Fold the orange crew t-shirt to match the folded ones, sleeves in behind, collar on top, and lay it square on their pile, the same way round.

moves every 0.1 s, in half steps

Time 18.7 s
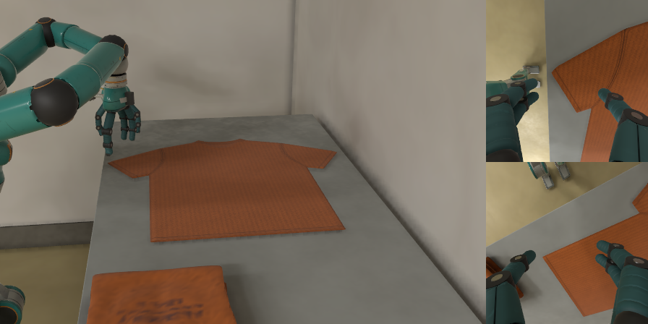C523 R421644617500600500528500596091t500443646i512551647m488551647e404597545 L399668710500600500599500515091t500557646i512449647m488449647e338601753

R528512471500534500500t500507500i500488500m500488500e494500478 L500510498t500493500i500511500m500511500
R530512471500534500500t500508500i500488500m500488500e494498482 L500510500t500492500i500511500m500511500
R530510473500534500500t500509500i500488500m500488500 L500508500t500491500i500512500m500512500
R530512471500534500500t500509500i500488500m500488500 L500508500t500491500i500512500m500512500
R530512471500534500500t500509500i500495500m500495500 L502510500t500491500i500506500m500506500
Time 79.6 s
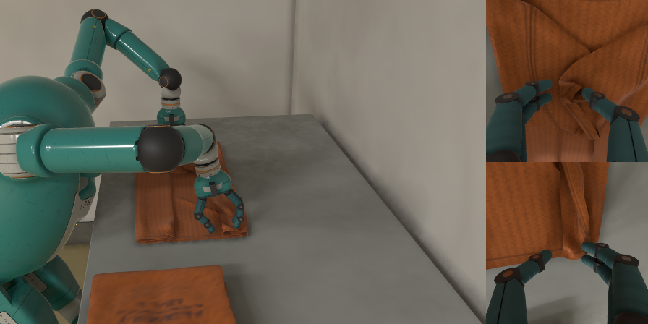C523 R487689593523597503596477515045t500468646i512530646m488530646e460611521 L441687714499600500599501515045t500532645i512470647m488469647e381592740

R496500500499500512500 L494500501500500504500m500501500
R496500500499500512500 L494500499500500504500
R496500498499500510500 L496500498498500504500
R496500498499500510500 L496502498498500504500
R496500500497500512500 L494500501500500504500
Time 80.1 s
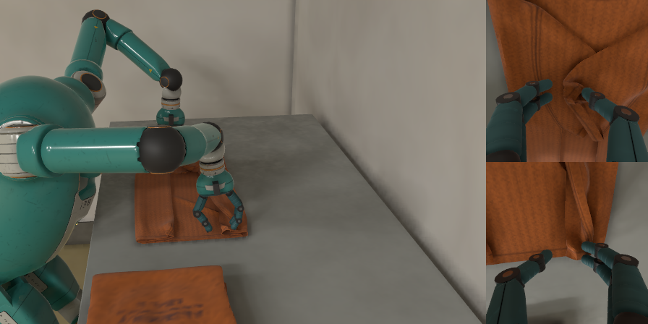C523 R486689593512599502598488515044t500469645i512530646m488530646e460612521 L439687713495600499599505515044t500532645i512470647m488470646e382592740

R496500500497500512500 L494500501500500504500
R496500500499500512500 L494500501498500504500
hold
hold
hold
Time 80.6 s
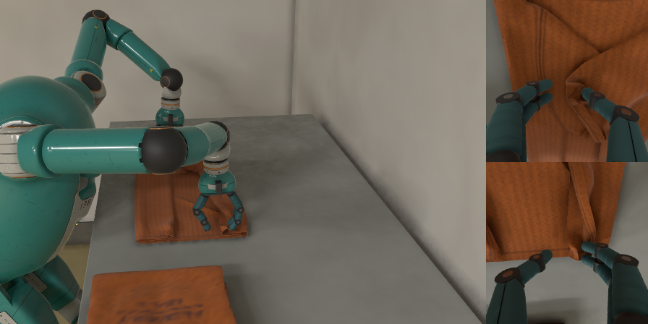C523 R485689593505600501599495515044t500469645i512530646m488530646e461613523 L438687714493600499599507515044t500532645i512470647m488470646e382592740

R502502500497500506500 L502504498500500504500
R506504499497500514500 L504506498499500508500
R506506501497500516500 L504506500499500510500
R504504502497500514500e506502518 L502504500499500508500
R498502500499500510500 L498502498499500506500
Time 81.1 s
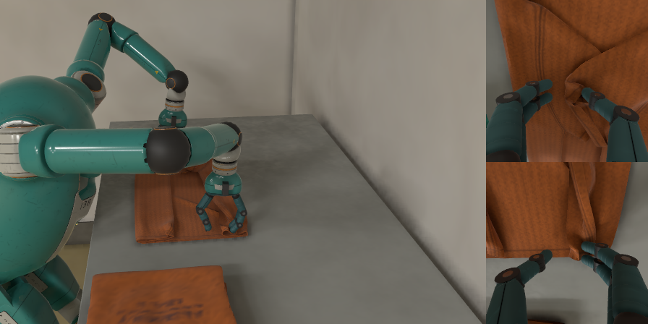C523 R486689593494600499599507515044t500469645i512530646m488530646e462614526 L439688713486599498598514515044t500532645i512470647m488470646e386595741

R496500498 L494502499498500504500
R490502499498500502500 L488500499500500504500
R488500499498500502500 L482500498500500504500
R484500497500500504500 L478500496500500504500
R482498496 L474500496498500504500
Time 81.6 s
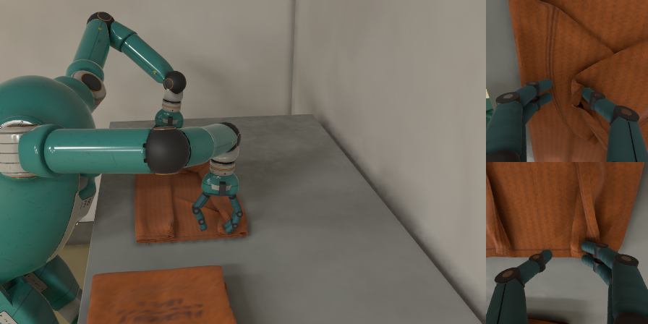C523 R482690592491600499598510515044t500469645i512530646m488530646e462614526 L434688713483598498597518515044t500532645i512470647m488470646e385594741

R480500496500500502500 L471498494498500504500
R480500496498500502500 L469498495500500504500
R478500496498500504500 L470498497500500504500
R478498496 L472500496498500504500
R480498498500500502500 L474500496498500504500e484496497
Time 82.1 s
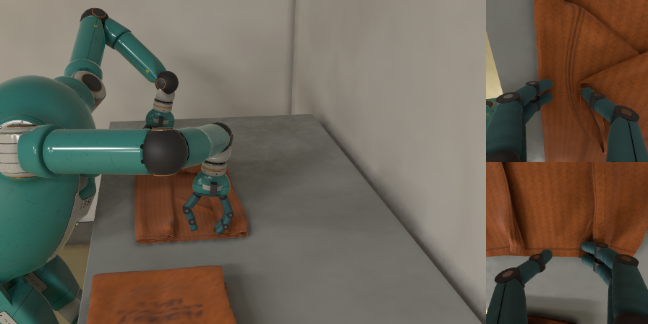C523 R476689591488599498598512515044t500469645i512530646m488530646e461614524 L426688711479598497597521515045t500532646i512470647m488470646e381591739

R482498498500500502500 L475498494498500504500
R486498497500500504500 L480498496500500504500
R488498497 L484498497500500504500
R490492499 L488490499498500504500
R492484499500500498500 L490482499498500504500
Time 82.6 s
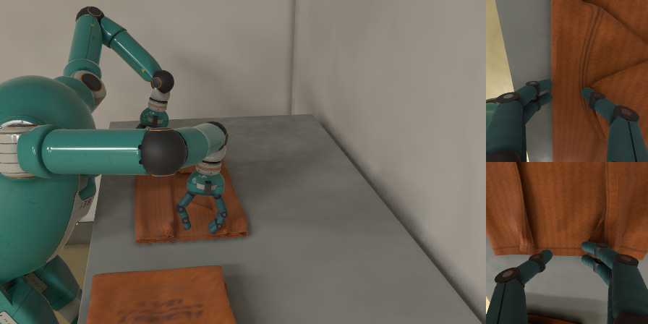C523 R473688591487599498598513515044t500469645i512530646m488530646e461613522 L421686711476597496596525514044t500531645i512470647m488470646e378589738

R492470499 L492472499500500504500
R494460499500500498500 L494462499
R496454500500500496500 L496456500498500502500
R496456500e492466495 L498456500498500504500
R498472500e494476497 L500472500
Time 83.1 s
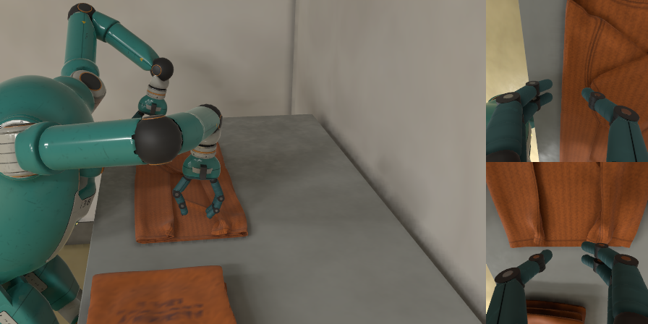C523 R471677590490599498598510515044t500469645i512530646m488530646e459607521 L420676711473596496595527514044t500531645i512470647m488470646e373587736

Re498494500 L500490500e494504501
R500500500500500500500
hold
B500500501
B498499508
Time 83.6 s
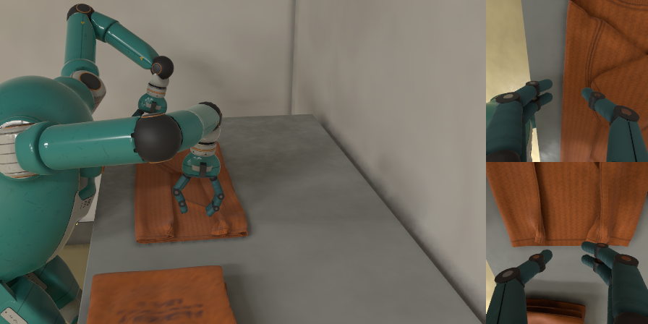C523 R471677591490599498598510515044t500469645i512530646m488530646e459606521 L419675711473596496595528514044t500531645i512470647m488470646e372587736

B496498522
L498500500 B493497539
B491496553
B490494562
B489493567
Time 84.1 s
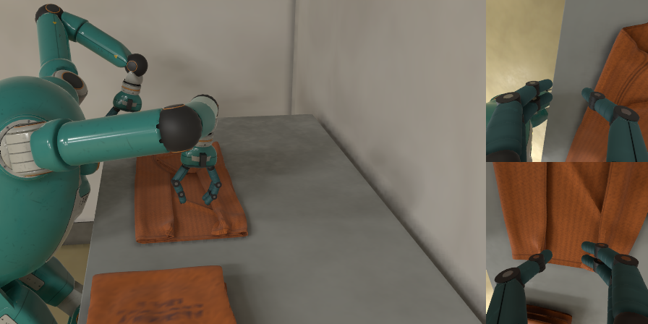C523 R468677608490599496594511533044t500469645i512530646m488530646e467606534 L396676717474596491591528531044t500531645i512470647m488470646e348587734

B488493569
B489494567
B490495561
B492496551
B494497538
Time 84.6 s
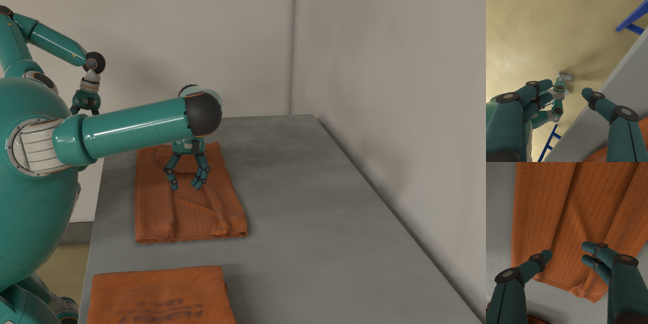C523 R460677628491599494584510553044t500469645i512530646m488530646e476606557 L365675718477596485582528551044t500531645i512470647m488470646e313587723

B496498522
hold
hold
hold
hold
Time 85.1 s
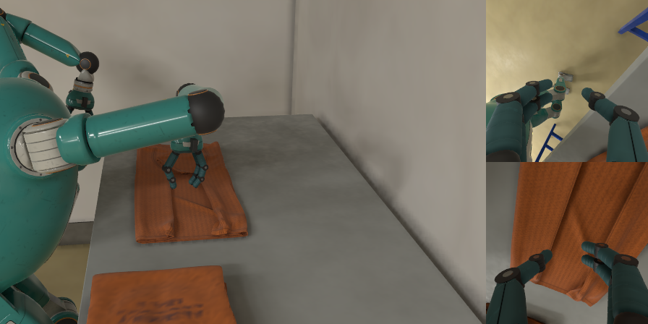C523 R459677630491599494583510555044t500469645i512530646m488530646e477606561 L362675717477596485580528553044t500531645i512470647m488470646e308587720

hold
R517496488502492500500 L539496505502512496500
R534494477504484498500 L577492507503522492500
R542494472504482498500 L591492506503526490500
R540494474504482498500 L589492502503528488500
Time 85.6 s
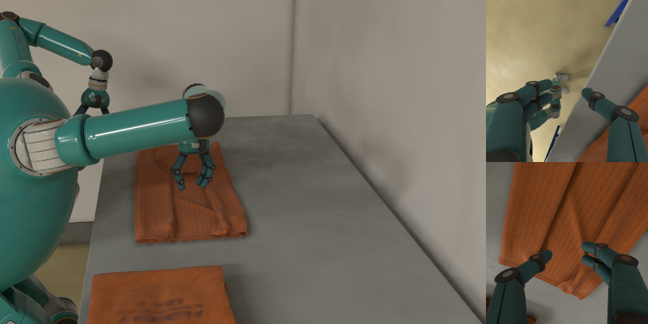C523 R466676625493600496576508564044t500469645i512530646m488530646e477606555 L377674718481598490589522540044t500531645i512470647m488470646e316592729

R538494475504482498500 L582492499503528488500
R536496473504482498500 L578494497503526490500
R534496473504482498500 L574494494503526490500
R532496475504482498500 L572494492503528488500
R530496477504482498500 L565496488503528488500
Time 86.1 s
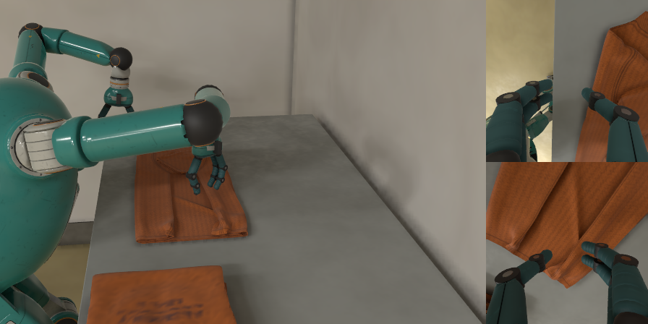C523 R475674618496600499565504576044t500469645i512530646m488530646e477607546 L398672717490599496598511515044t500531645i512470647m488470646e332603739

R530498477504480498500 L559496487503526490500
R530500475502478498500 L557498481503526492500
R528502475500476498500e496498478 L554498473502528496500
R528500475500474500500e494496478 L555498461500528496500e565530512
R528500473502472500500 L556498453500528496500e573528508
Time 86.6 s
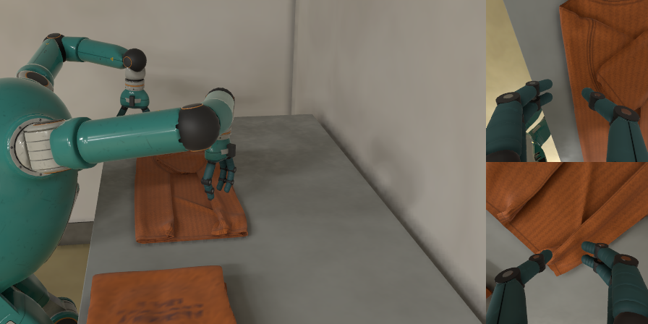C523 R483674611497600499546502589044t500469645i512530646m488530646e476607539 L414671709495600500599505490044t500531645i512470647m488470646e348612743

R526502474502472498500 L555498445500528498500e583528503
R526502476502474498500 L555496437500528496500
R524502476500474498500 L552498429500528496500
R522504476500474498500 L548500426498528496500
R520502478500474498500 L543500422498528496500
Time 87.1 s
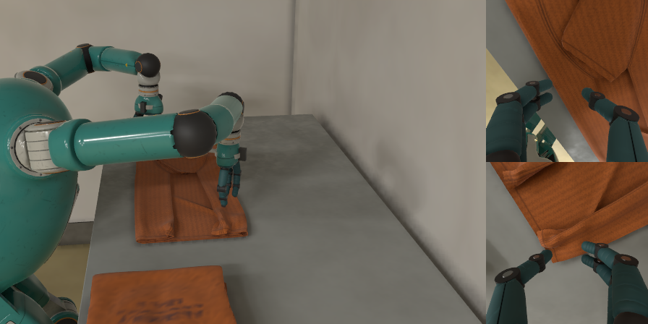C523 R490675605499600500522501598044t500469645i512530646m488530646e474608533 L428671691498600500593502464044t500531645i512470647m488470646e371619741

R517502483502474498500 L537498420500528496500
R513502485502474500500 L529498419500528498500
R509504487500474500500 L523500420500528498500e575508465
R507504489500480498500 L519502418500530498500e571502462
R503504492500488498500 L515502416498532498500e569506458
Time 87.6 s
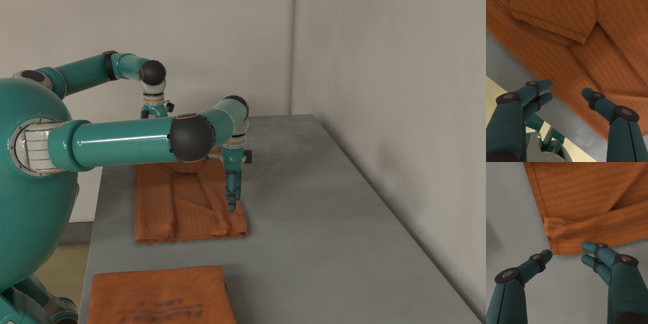C523 R493676601500600500500500600044t500469645i512530646m488530646e473609530 L435671669500600500580500439044t500531645i512470647m488470646e393623732

R503504494500490500500 L512502413498534498500
R503506494500490500500 L512506409500534500500
R503506494500492500500 L512504407500532500500
R501508494500492500500 L512508405500532500500
R502508496500492500500 L512508407500534498500
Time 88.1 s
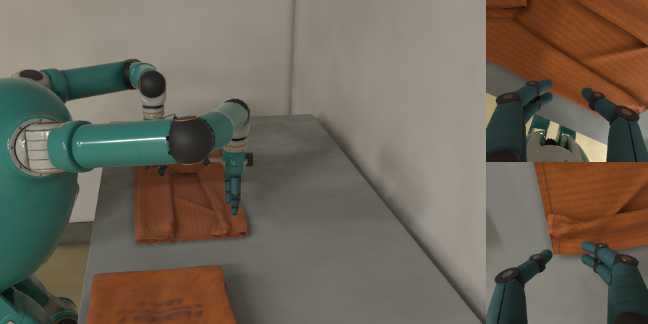C523 R494678599500600500492500600044t500469645i512530646m488530646e473610528 L438672644500600501557501418044t500531645i512470647m488470646e413625716

R502508496500490500500 L510510407498534500500
R502508498500490500500 L508510409498532500500
R500508500500492500500 L508510413500530498500
R500508500 L509512417500524498500
R500510500500498500500 L507514419498518500500
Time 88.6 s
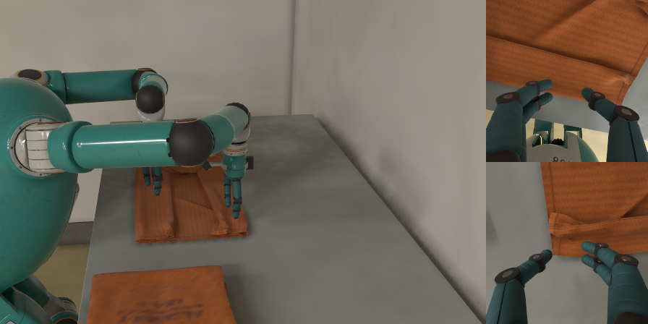C523 R494680599500600500485500599044t500469645i512530646m488530646e473611528 L440675620500600500533500405044t500531645i512470647m488470646e426627694

R500510500 L503518421498514500500
R500510500 L501520424500514500500
R500512500 L499522424500514498500
R500512500 L497526424498514498500
R500512500 L498528426498514498500
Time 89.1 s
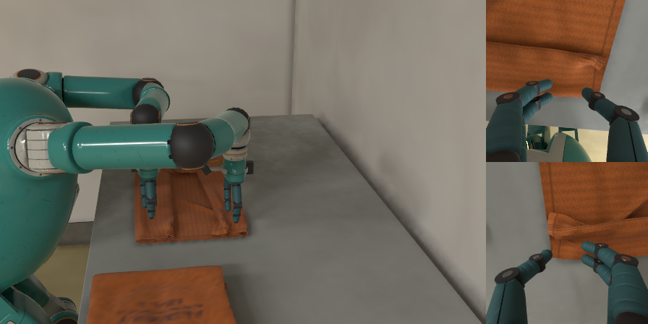C523 R494683599500600500485500599044t500469645i512530646m488530646e474612528 L440681598500600500520500402044t500531645i512470647m488470646e431629674

R500512500 L498526434500512498500
Re500496502 L497516460500508500500
hold
L500500500
hold
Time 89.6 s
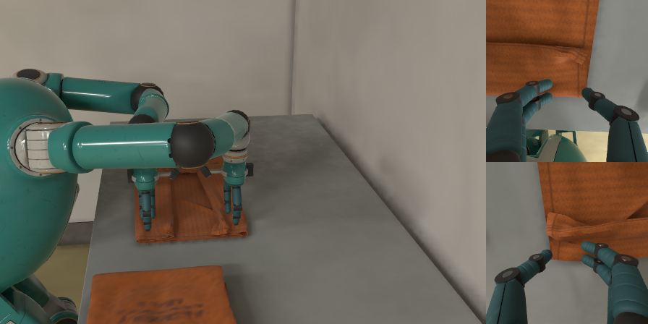C523 R494684599500600500485500599044t500469645i512530646m488530646e474612529 L439684591500600500515500401044t500531645i512470647m488470646e432631666

R500502500
R500508502 L500508500
R500516504502500500500 L500516500
R503518506 L500520500502500500500
R503518506502500500500 L500518498
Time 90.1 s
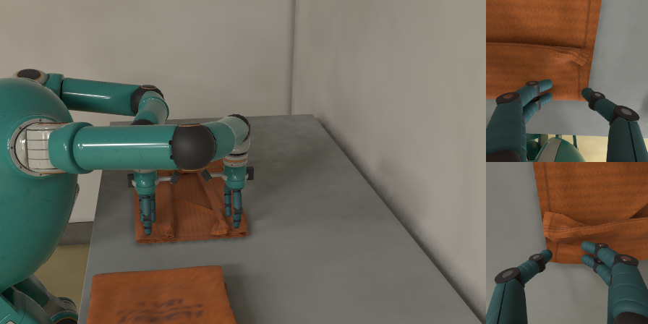C523 R494687600500600501485499599044t500469645i512530646m488530646e474613529 L439687591500600501515501401044t500531645i512470647m488470646e431632665

R502516504 L500514498
R500516502502500502500 L500514500502500500500
R500514500 L500514500
R500512500 L500512500
R500512500 L500508500
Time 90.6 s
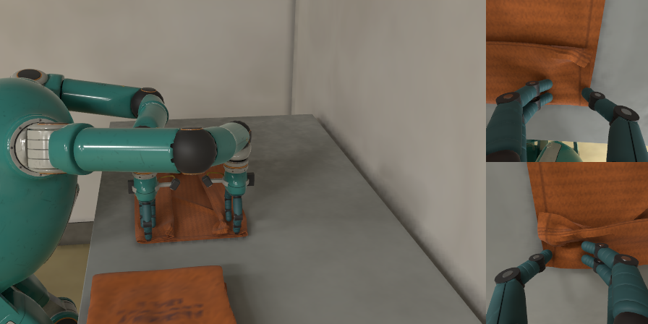C523 R494691600499600502485498599044t500469645i512530646m488530646e474615529 L439691591500600502515502401044t500531645i512470647m488470646e431634664

R500510500 L500508500
hold
R500504500
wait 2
Rt500504500i500496500m500496500 Lt500496500i500504500m500504500
R500504500t500505500m500495500 Lt500495500i500505500m500505500
Ri500496500 Li500505500
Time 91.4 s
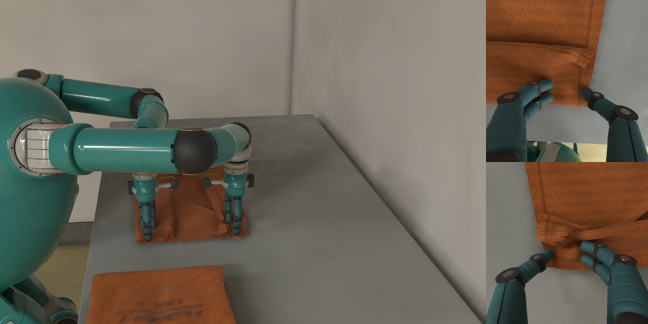C523 R494692600500600502485498599040t500471645i512528646m488528646e475616530 L439691591500600501515501401040t500529645i512472647m488472646e431634665

Rt500505500i500496500m500495500 L500504502t500495500i500505500m500505500
R500504498500500500500t500504500i500496500m500495500 Lt500495500i500505500m500505500
Rt500504500i500496500 Li500505500m500505500
Rt500504500i500496500m500495500 Lt500496500i500505500m500505500
Rt500504500i500496500m500495500 Lt500496500i500505500m500505500
